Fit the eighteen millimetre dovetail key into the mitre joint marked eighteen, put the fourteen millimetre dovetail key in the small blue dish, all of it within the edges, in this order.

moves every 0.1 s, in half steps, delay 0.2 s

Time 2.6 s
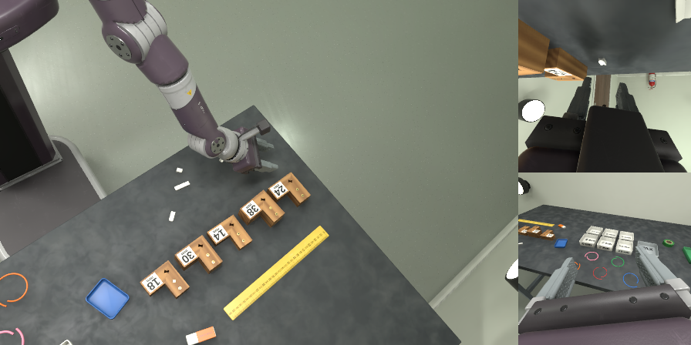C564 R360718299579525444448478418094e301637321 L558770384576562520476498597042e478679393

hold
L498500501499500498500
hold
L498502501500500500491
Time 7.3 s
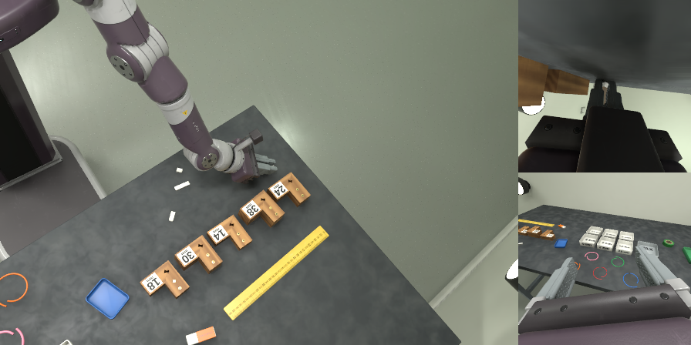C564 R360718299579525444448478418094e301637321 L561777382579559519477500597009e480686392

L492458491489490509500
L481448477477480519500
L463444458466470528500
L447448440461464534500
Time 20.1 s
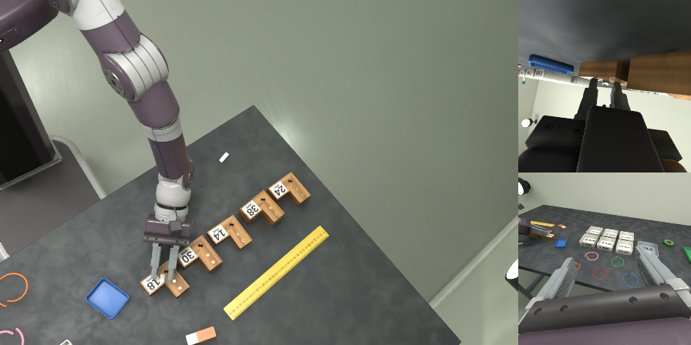C564 R360718299579525444448478418094e301637321 L499772308495559419600500494008e482676374

hold
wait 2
L500486503499516486500
L500472503499532470500
L500468503499544460500
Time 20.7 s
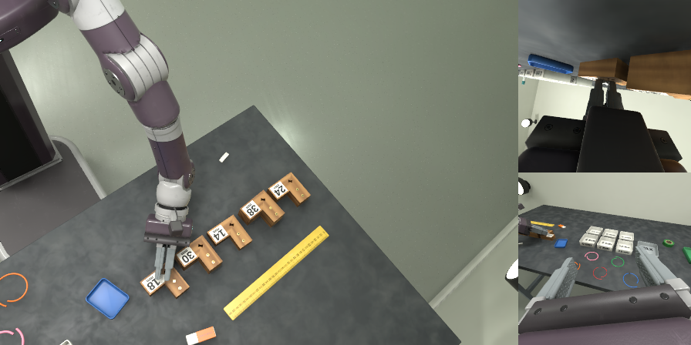C564 R360718299579525444448478418094e301637321 L499771308493559419599493487009e482675374

L498474504496548457500
L500478503495550455500
L501480504497552454500
L501482504499552454500
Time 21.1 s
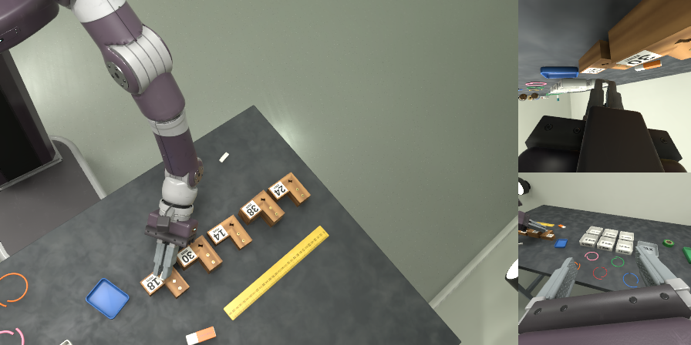C564 R360718299579525444448478418094e301637321 L499766308486560422585467459009e484670375

L501482504498552456500
L499486506497550454500
L499488506497550454500
L498488504497550454500
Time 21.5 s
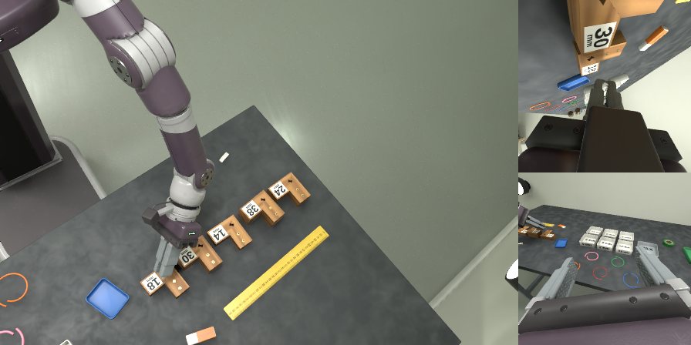C564 R360718299579525444448478418094e301637321 L499763309479566428544441433009e485666375

L499488506498552456500
L499490506499550454500
L501494504499550454500
L501496504498550453500
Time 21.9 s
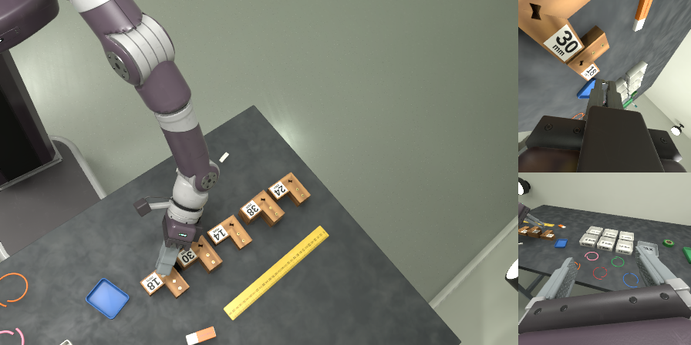C564 R360718299579525444448478418094e301637321 L499761309477573435496433426009e484663374

L499498506497550454500
L499498506497550454500
L499500506498552456500
L499502506499550454500
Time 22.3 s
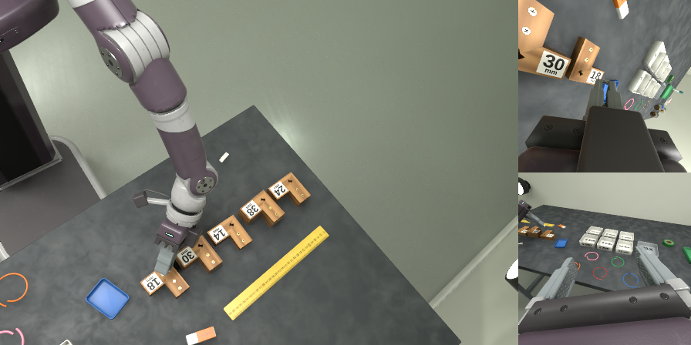C564 R360718299579525444448478418094e301637321 L499761310480579442448441438009e482660373

L501504504498550453500
L499506506497550454500
L501508504497550454500
L499510506498550456500
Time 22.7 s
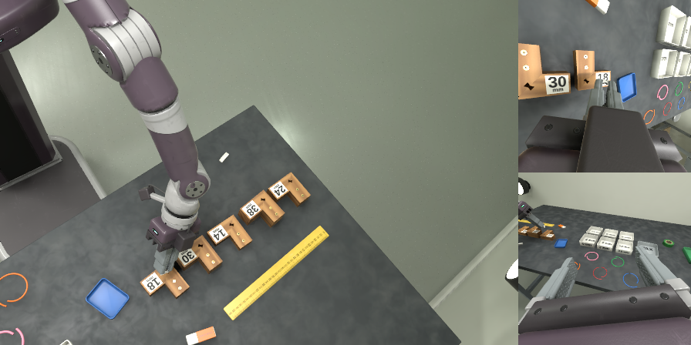C564 R360718299579525444448478418094e301637321 L499762310486583447417461461009e478659372

L500512503499550454500
L500516503499546457500
L501518504497538464500
L501512504497524477500
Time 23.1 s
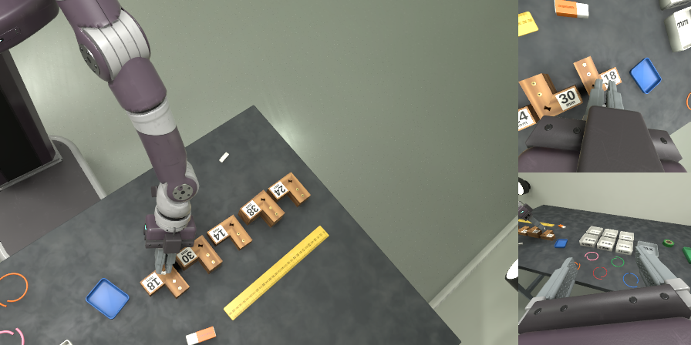C564 R360718299579525444448478418094e301637321 L499765311496586450400494498009e474661373

hold
L500498503
hold
hold
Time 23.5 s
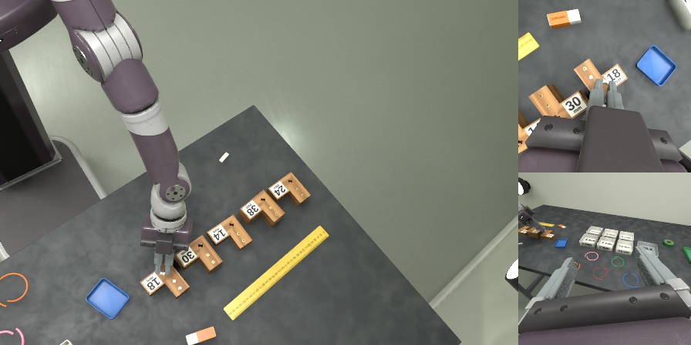C564 R360718299579525444448478418094e301637321 L499766311498586449400501505009e472663374

L500502503
L501508504498500501500
L501510504497500503500
L501510504496498501500
L501510504
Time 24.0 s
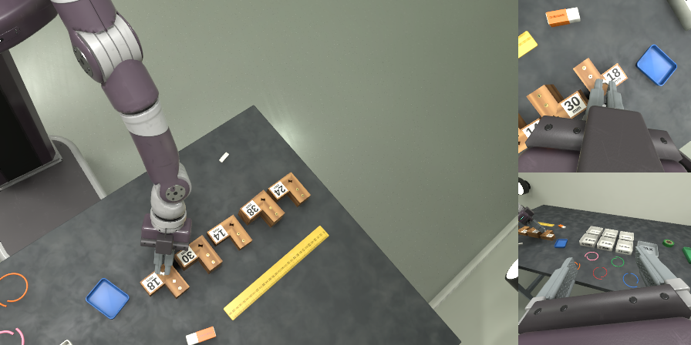C564 R360718299579525444448478418094e301637321 L499768311497585448400500505009e472665374

L499510506497500500500
L499508506
L500508503
L501508502
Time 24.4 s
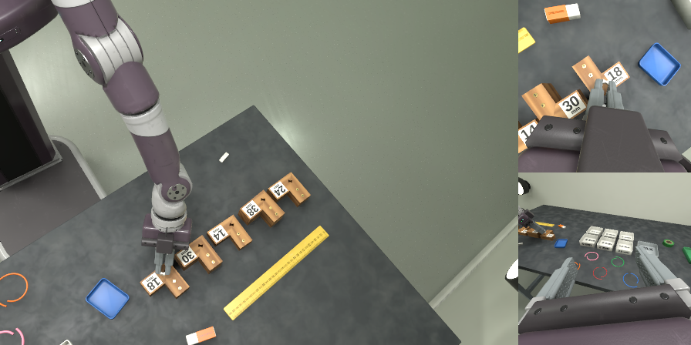C564 R360718299579525444448478418094e301637321 L499770312498585447400500504009e472668375

L500508503
L500506503
L500504503
L500504503
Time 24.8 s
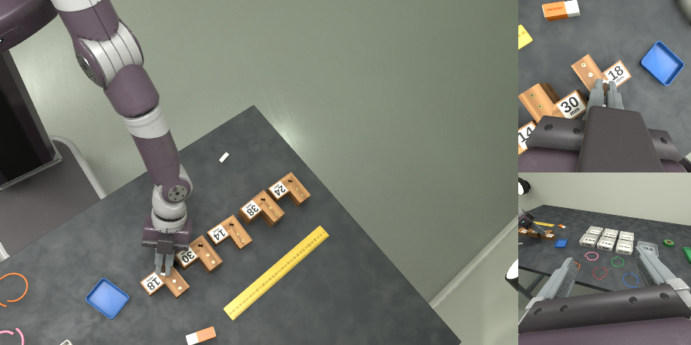C564 R360718299579525444448478418094e301637321 L499772312498585447400500504009e472670375

L500506503
L500506503
L500498503
hold
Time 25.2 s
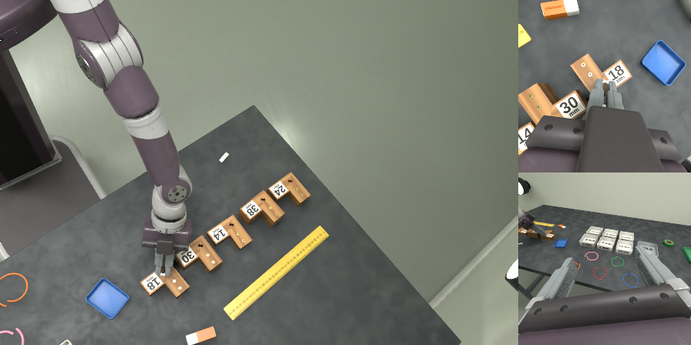C564 R360718299579525444448478418094e301637321 L499773312498584446400500504009e472671376

hold
hold
hold
hold
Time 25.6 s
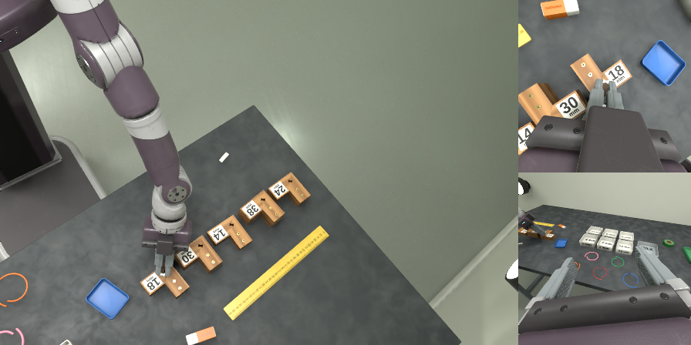C564 R360718299579525444448478418094e301637321 L499773312498585447400500504009e472670375

L501498502500500500510
hold
hold
L500498503
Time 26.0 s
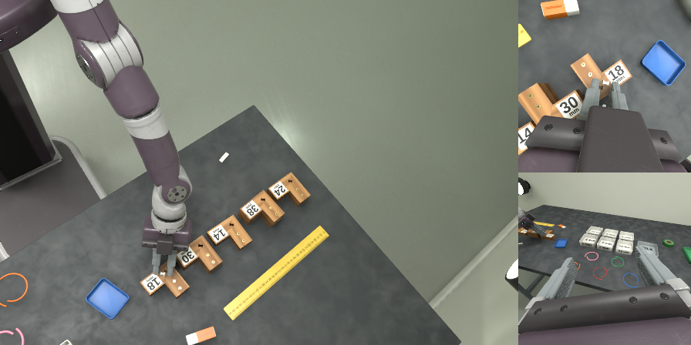C564 R360718299579525444448478418094e301637321 L499773312498585447400500504019e472670375

L500496503
L500494503
L500492500
L500488490
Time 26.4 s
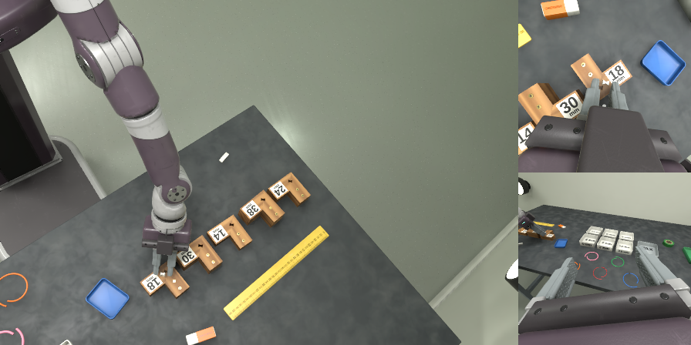C564 R360718299579525444448478418094e301637321 L499772312498585447400500504019e472670375

L499486483
L498490481
L499494486
hold
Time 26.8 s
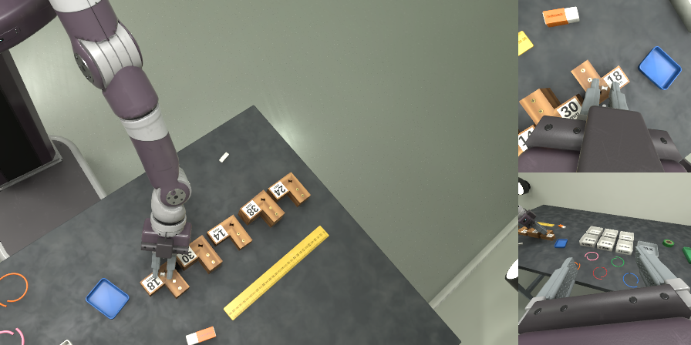C564 R360718299579525444448478418094e301637321 L499770308498585447400500504019e472669373

L500498500
L501498502
hold
L501498502498500501481
hold
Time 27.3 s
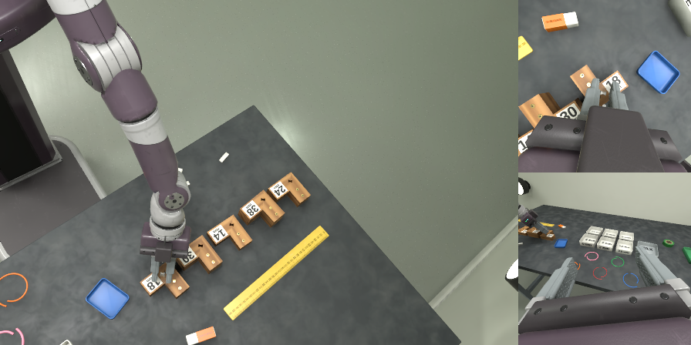C564 R360718299579525444448478418094e301637321 L499770307498585447400500504019e472669373

hold
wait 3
L501492504
L502488506
L506492511
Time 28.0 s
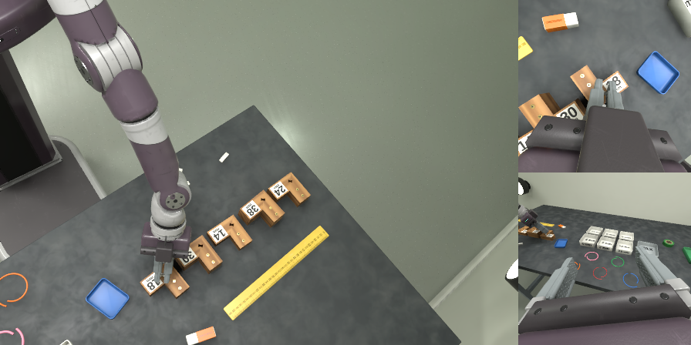C564 R360718299579525444448478418094e301637321 L499770307497584446400499504009e472669373

L508500514500502500500
L509500511
L506500508
hold
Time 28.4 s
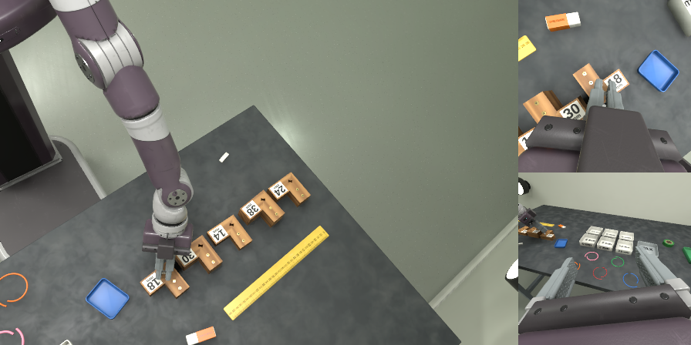C564 R360718299579525444448478418094e301637321 L500769309497584446400500505009e473668374

L501498504
hold
L500498503
hold
L500502503
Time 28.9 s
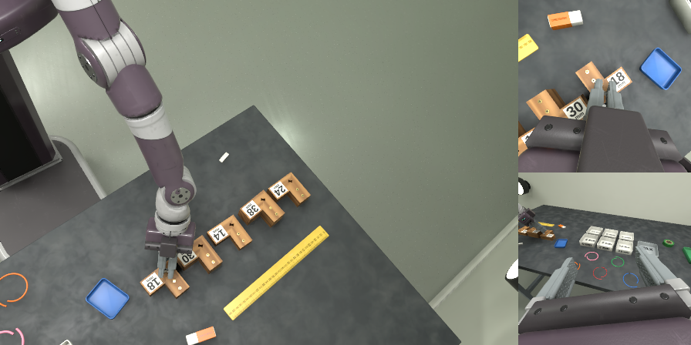C564 R360718299579525444448478418094e301637321 L501769309497584446400500505009e473668374

L500504503
L500504503
L500504503
L500504503
L501504502
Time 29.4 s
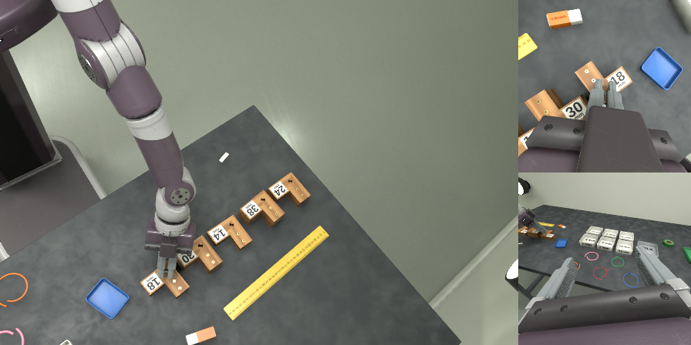C564 R360718299579525444448478418094e301637321 L501770310497584446400500505009e473669374

L500506503
L500506503
L500504503
L500504503
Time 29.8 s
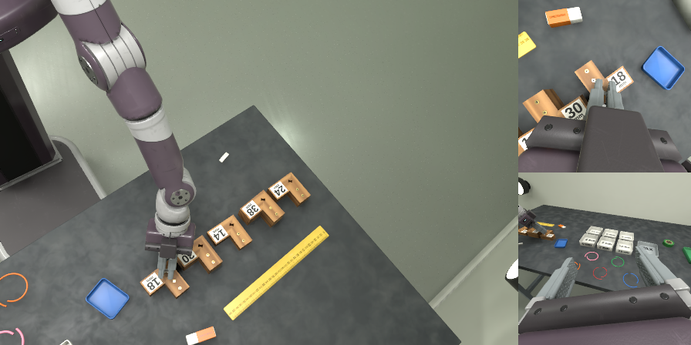C564 R360718299579525444448478418094e301637321 L501772310497584446400500505009e473670374

L500504503
hold
hold
L500502503500500500510
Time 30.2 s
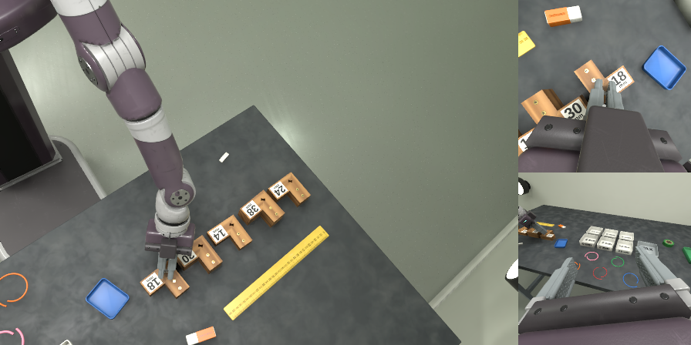C564 R360718299579525444448478418094e301637321 L501772310497584446400500505009e473671374

L500500503500500500507
L501488502
L500476503503500500500
L499482506516500500500
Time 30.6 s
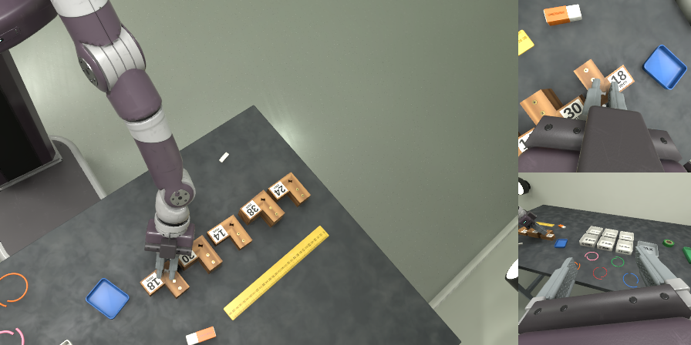C564 R360718299579525444448478418094e301637321 L501772310497584446400500505016e473670374

L499496508530500499500
L499502508539500497500
L501502507542500497484
L500502510542502497500
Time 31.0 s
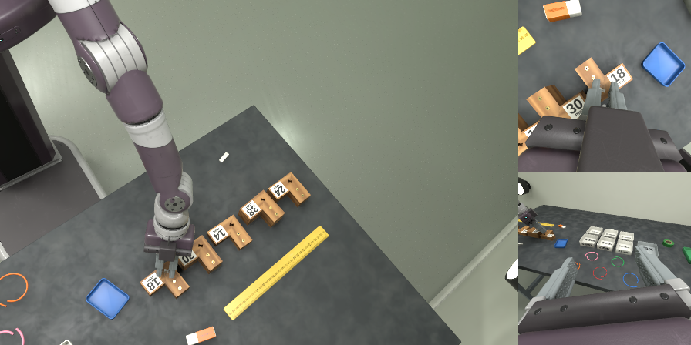C564 R360718299579525444448478418094e301637321 L501770310498592461400499505016e475663367

L500504513542500497500
L503502513540500496500
L503502513537500496500
L502506509526500497500
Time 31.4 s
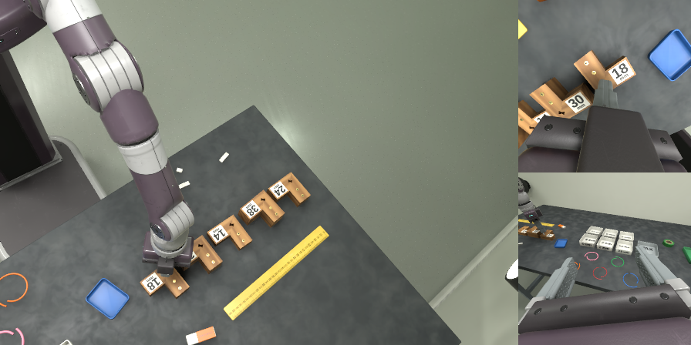C564 R360718299579525444448478418094e301637321 L501771312499600492400499505000e473666360

L501512504
L501514504
L500512503
L498514504
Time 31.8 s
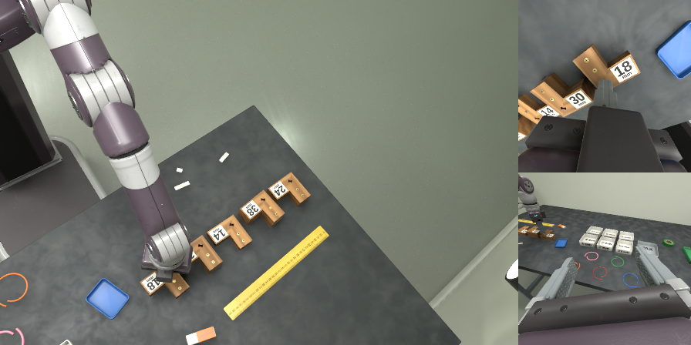C564 R360718299579525444448478418094e301637321 L501772312500600500400500505000e471675359

L500514503
L498516504
L499520506
L499522506
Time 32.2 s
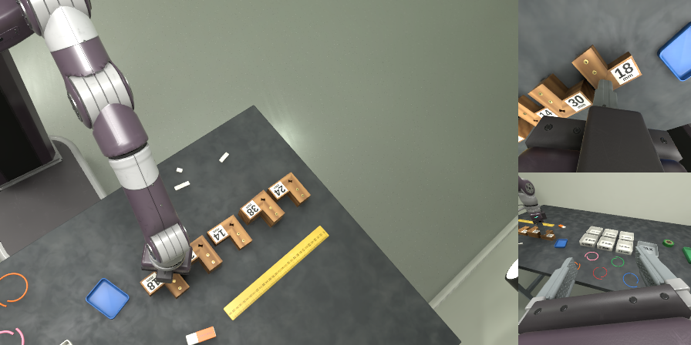C564 R360718299579525444448478418094e301637321 L501774312500600500400500505000e470678360

L499524506
hold
hold
hold
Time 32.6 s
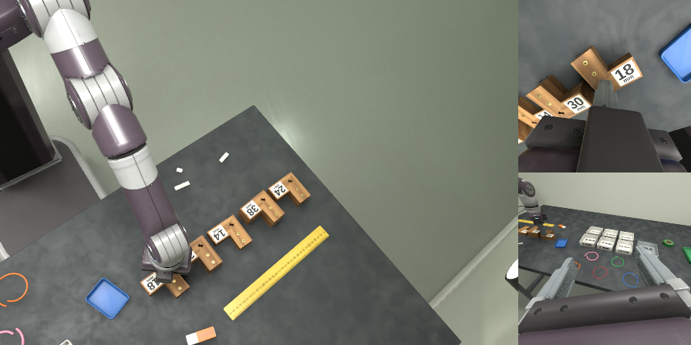C564 R359718300579525443448478418094e301637321 L501775312500600500400500505000e470681361

L503498513496486498500
L503476523491472495500
L506460539487460493510
L506458559482448491507
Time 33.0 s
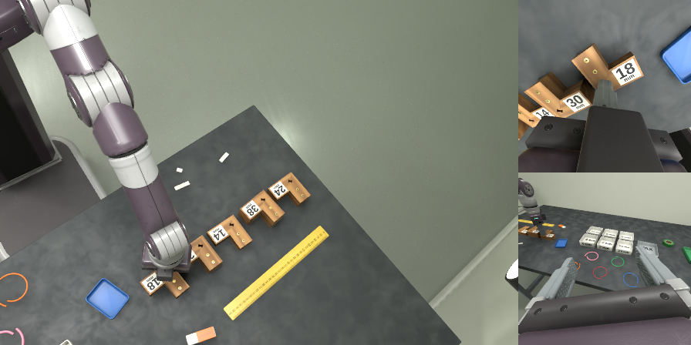C564 R360718299579525444448478418094e301638321 L501774314502600497400502496000e471671359

L504468579478440492513
L504476592475438492500
L508486596475438492509
L509494598474438493500
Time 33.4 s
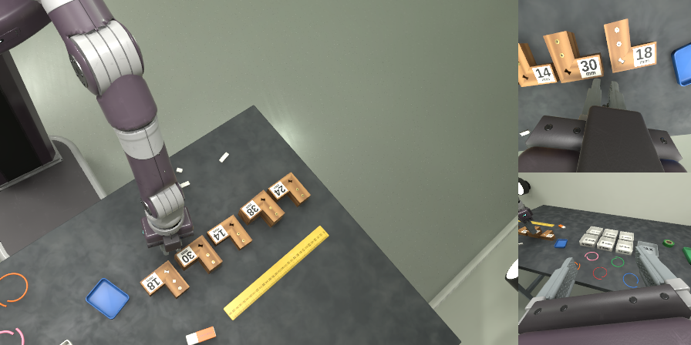C564 R360718299579525444448478418094e301637321 L502767331514597482413504451024e475650364

L509498598472438494509
L508500599472440494500
L506504600474438493500
L506508600474438490500
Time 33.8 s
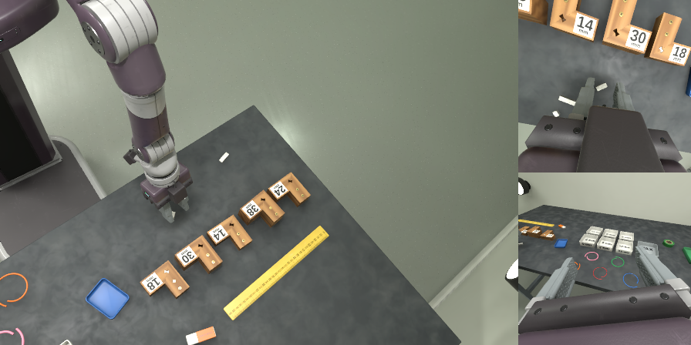C564 R360718299579525444448478418094e301637321 L504766351528592472442493419033e480645373

L505512596482440487500
L504516592492442481500
L504522579506450472500
L506526559520464464500
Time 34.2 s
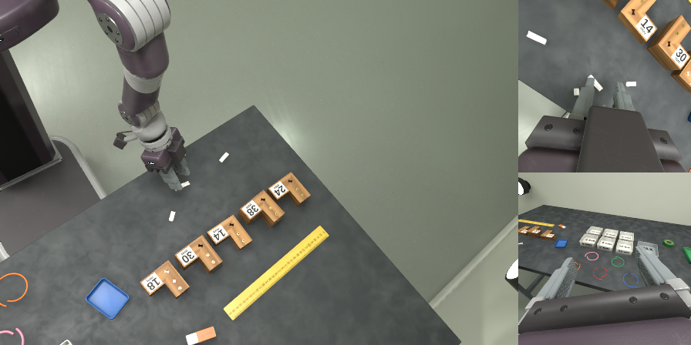C564 R360718299579525444448478418094e301637321 L505769368545586476475486404033e482651379

L503520536522480467500
L500510516513490482500
hold
hold
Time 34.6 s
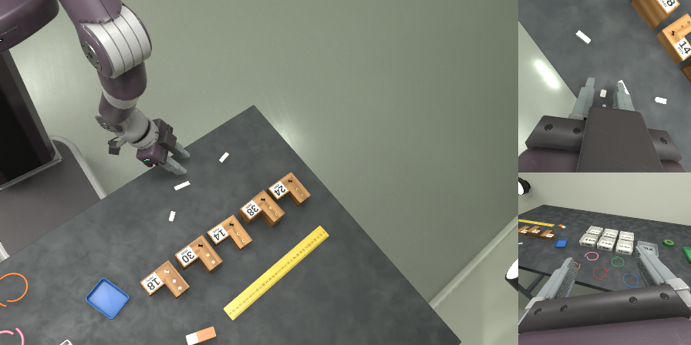C564 R360718299579525444448478418094e301637321 L505772376564576495492500400033e474660373

hold
L501500502
hold
hold
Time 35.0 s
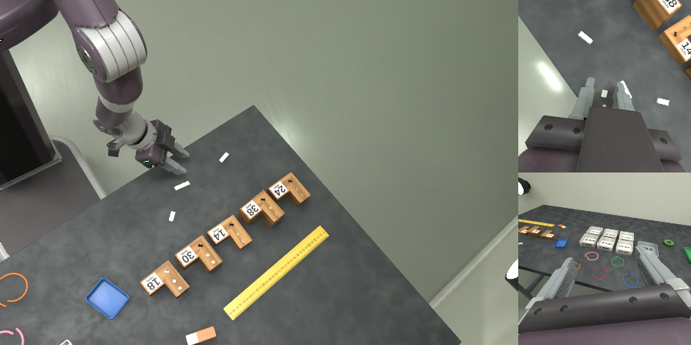C564 R360718299579525444448478418094e301637321 L505773376564576495492500400033e474661372

L501500502
hold
L501500502
hold
L500502500500502500493
L495512497500510500500
L491524495499516498500
L495528497499514498500
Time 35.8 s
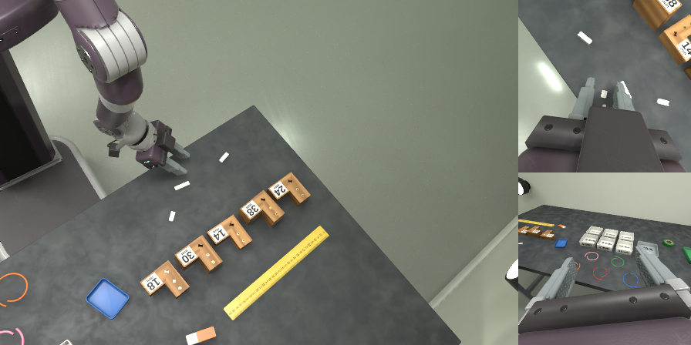C564 R360718299579525444448478418094e301637321 L505774376564576493489500401026e474662373

L498522501
L501512502
hold
hold
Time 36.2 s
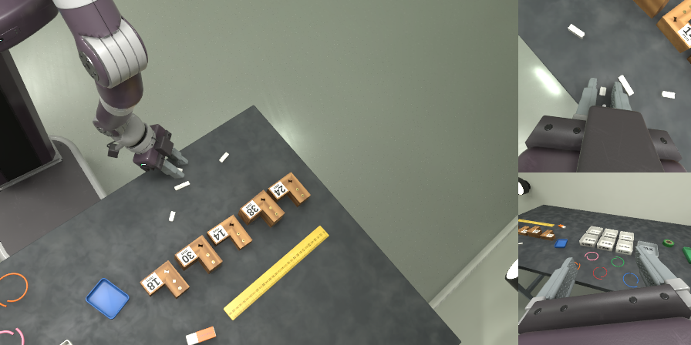C564 R360718299579525444448478418094e301637321 L505779375564576489483500401026e474667374

L500498503498500501474
hold
L500500503
hold
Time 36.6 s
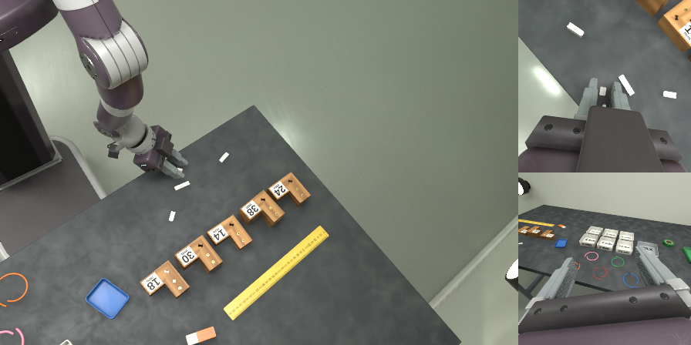C564 R360718299579525444448478418094e301637321 L504778375564576489483500401009e474667374

hold
hold
L500486503
L501474502
L501468502
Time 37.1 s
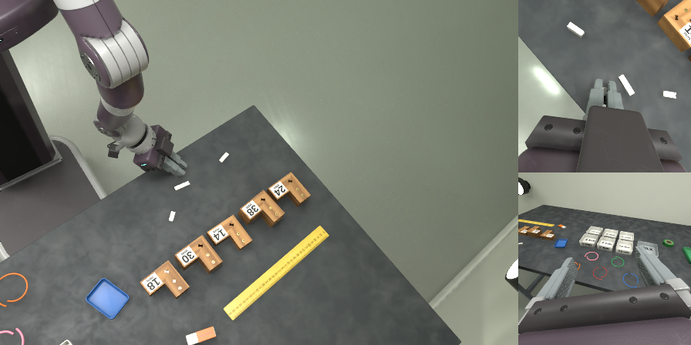C564 R360718299579525444448478418094e301637321 L504778375564576489483500401009e474666374

L499470498
L494470479
L486472457
L476478432
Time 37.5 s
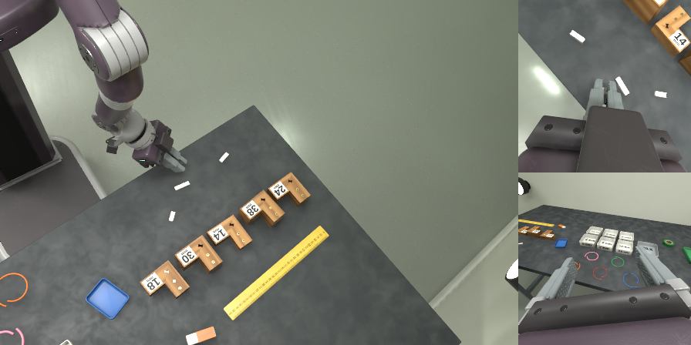C564 R360718299579525444448478418094e301637321 L503771372564576489483499401009e473660372

L468486415
L465490405
L462494405500502500500
L463498406
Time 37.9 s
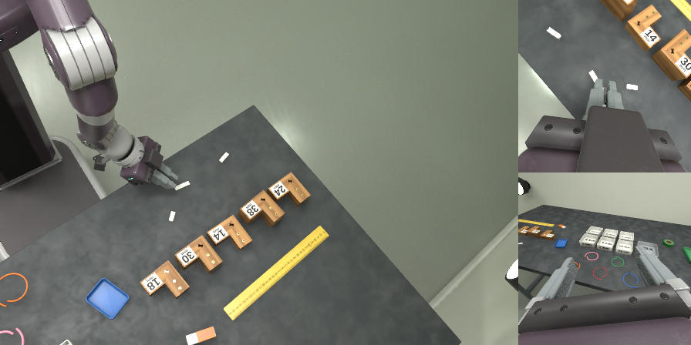C564 R360718299579525444448478418094e301637321 L498768357564576489484500401009e461656361

L463500406
L465500405
L465502405
L465504405
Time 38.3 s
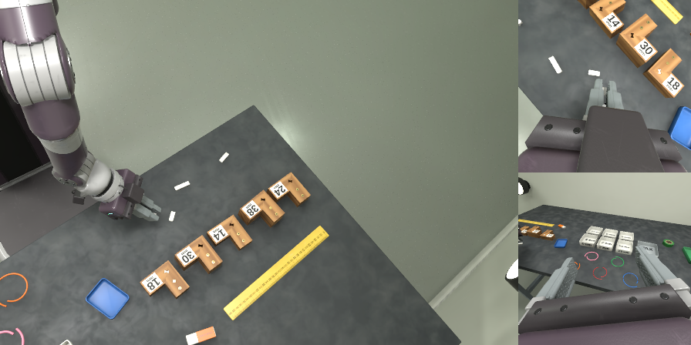C564 R360718299579525443448478418094e301637321 L490768337564576489483500401009e449656353

L462506405
L462506405498502501500
L465508408
L469510417
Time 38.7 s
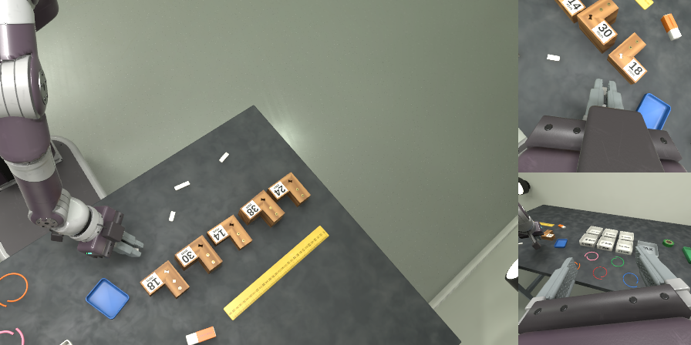C564 R360718299579525443448478418094e301637321 L482769316564576489483500401009e441662348

L474512429500502500500
L480516447
L486518463497504500500
L493512482497502500500
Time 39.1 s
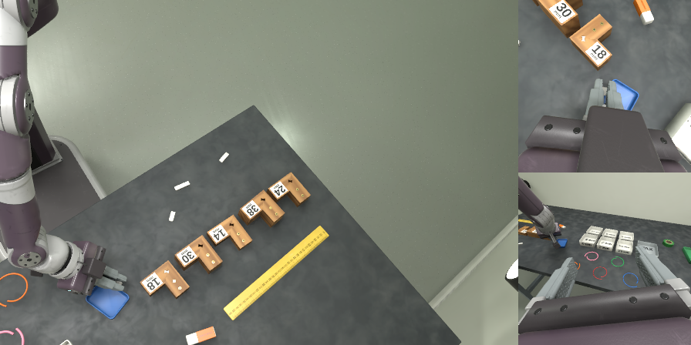C564 R360718299579525444448478418094e301637321 L476773300564576489482501402009e435672347

hold
hold
hold
hold
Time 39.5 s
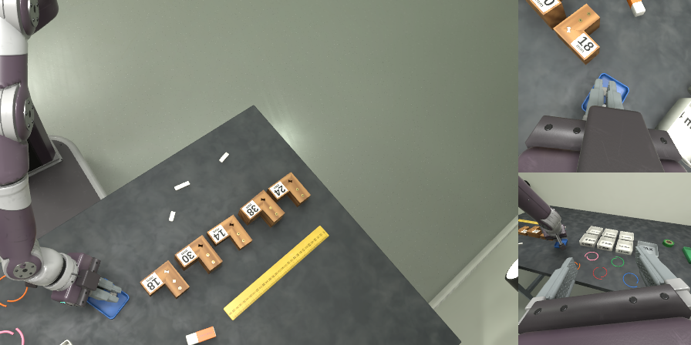C564 R360718299579525444448478418094e301637321 L475774298564576488481500402009e434676348

hold
L502496506
hold
hold
hold
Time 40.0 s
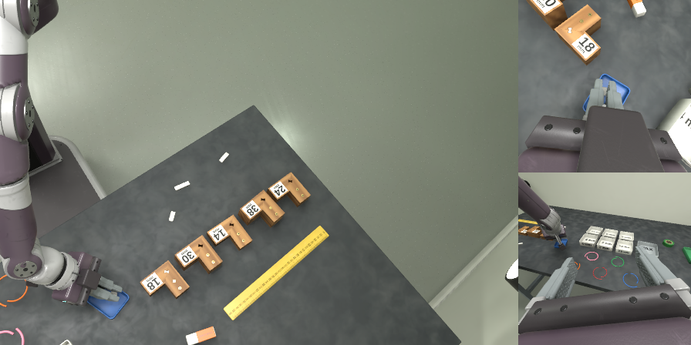C564 R360718299579525444448478418094e301637321 L475774298564576488481500402009e435675347

L500498500
L497500497
L493502495
L492504496
L493502495
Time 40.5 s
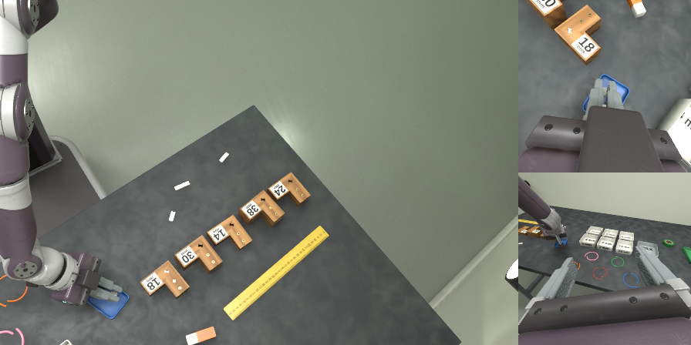C564 R360718299579525444448478418094e301637321 L475774297564576488482500402009e434677348

L493502495
L496506498
L498510501
L501510502
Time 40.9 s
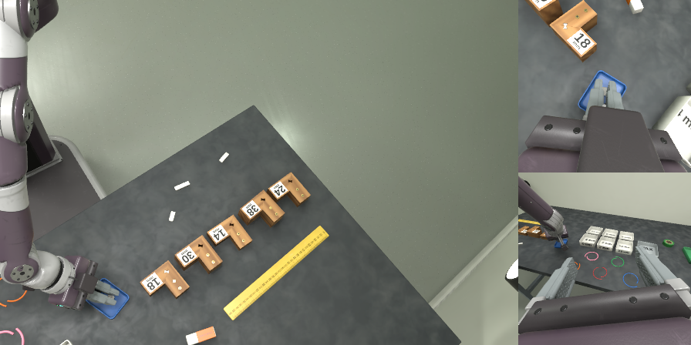C564 R360718299579525444448478418094e301637321 L473775296564576488482500402009e433679348

L501508502
L500506503
L500506503
L500498503
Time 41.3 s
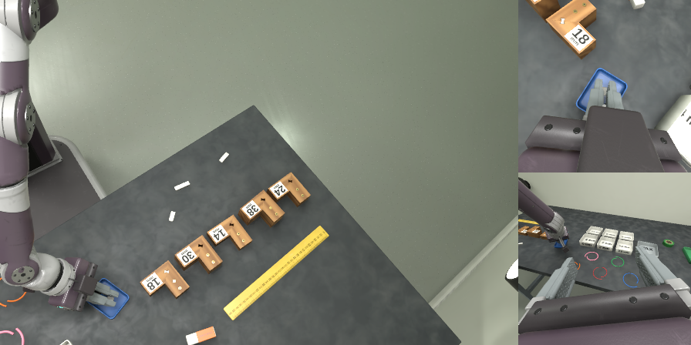C564 R360718299579525444448478418094e301637321 L473777296564576488482500402009e433682349

hold
hold
hold
hold
